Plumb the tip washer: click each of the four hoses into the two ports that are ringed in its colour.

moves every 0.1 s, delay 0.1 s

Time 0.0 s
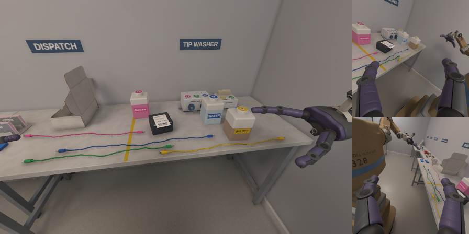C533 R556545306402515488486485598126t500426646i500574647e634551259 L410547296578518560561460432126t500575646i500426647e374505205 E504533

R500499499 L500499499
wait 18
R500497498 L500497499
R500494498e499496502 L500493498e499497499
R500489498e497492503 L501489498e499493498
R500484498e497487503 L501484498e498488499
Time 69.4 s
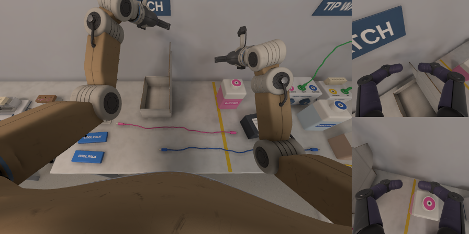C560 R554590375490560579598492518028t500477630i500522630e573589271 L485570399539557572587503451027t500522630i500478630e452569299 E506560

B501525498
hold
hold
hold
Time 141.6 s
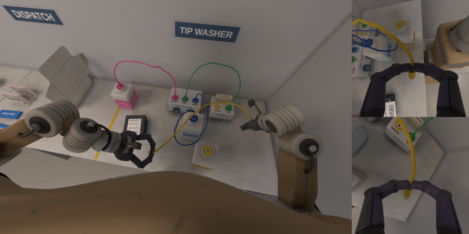C560 R582627323519587546589465529000t500491629i500506630e581603237 L485618283568573503490514401000t500511630i500496631e387580270 E506560

R487499550513512510500 L534483507493494489500t500490494i500515490
R483501549513512511500 L535485508493494489500t500488492i500518487
R480503548514511511500 L537486509492493489500t500490494i500515490
R478506546515510510500 L539489510492493489500t500489493i500517488
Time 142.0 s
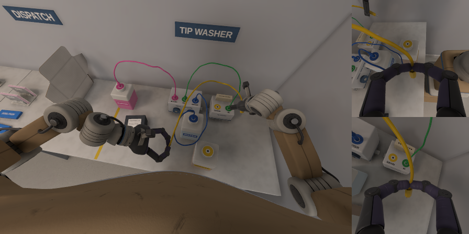C560 R576627342517581556596473509000t500491630i500506630e593598249 L498613286578563503500505400000t500511630i500496631e393584272 E506560

R476508545516510511500 L542491510492492489500
R476512541518509511500 L544495509492492489500t500488492i500519486
R477516537522508511500 L547499509492491490500t500486490i500522483
R486518526523506509500e489494516 L544504506492492491500t500484489i500524481
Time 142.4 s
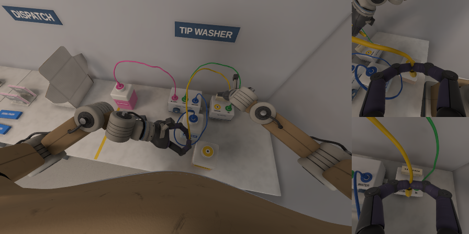C560 R566631362516568572599488489000t500492630i500506630e599587265 L516610291586550505510492401000t500511630i500496631e406592271 E506560

R495517514522503507500e488502505 L538508502493493493500t500483487i500526478
R501515503520500505500e490507496 L530511498495494495500t500481486i500528475
R503512496517498503500e493509491 L522512496496495497500
R504510492513497502500t500516488i500476481 L515511495497496498500
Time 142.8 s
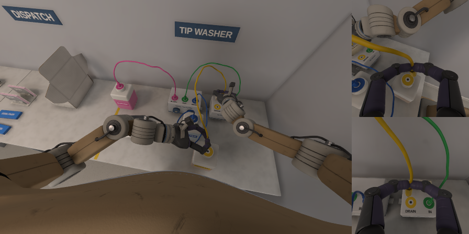C560 R564638368512543589599503485000t500492630i500506630e594588267 L533614292590543509519480404000t500511630i500496631e421599264 E506560

R503506493508497501500t500515489i500476482 L509507496498497499500t500483487i500527478
R502503495504498500500t500512492i500481487 L504503498t500486490i500522483
Rt500509494i500486491 L500500499t500489493i500517488
Rt500509495 Lt500491494i500516490
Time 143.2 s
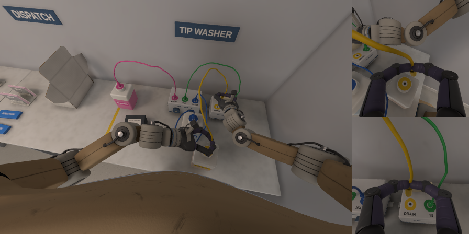C560 R565640367509536593599505488000t500491630i500506630e594590265 L535616292590542510521478405000t500511630i500496631e423601262 E506560

Ri500486491
Lt500490494
Rt500509494
L500499498
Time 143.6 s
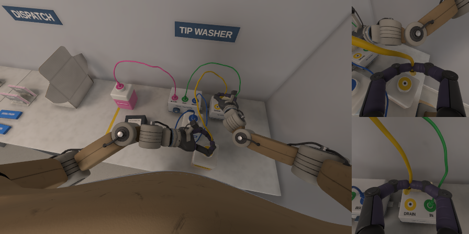C560 R565640367509536593599505488000t500491631i500506631e594590265 L535616292590542510521478405000t500512631i500496632e423601261 E506560

R499498498
hold
hold
hold
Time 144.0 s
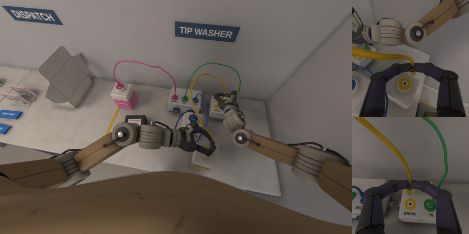C560 R565640366509536593599505488000t500491631i500506631e594590265 L535616292590542510521478405000t500512631i500496632e423601261 E506560

hold
hold
hold
hold
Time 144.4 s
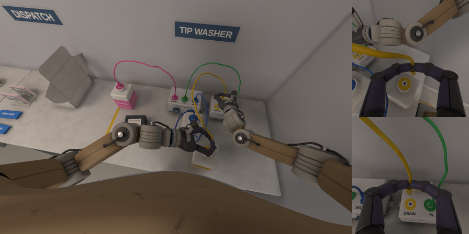C560 R565640366509536593599505488000t500491631i500506631e594590265 L535616292590542510521478405000t500512631i500496632e423601261 E506560

hold
hold
hold
hold
hold
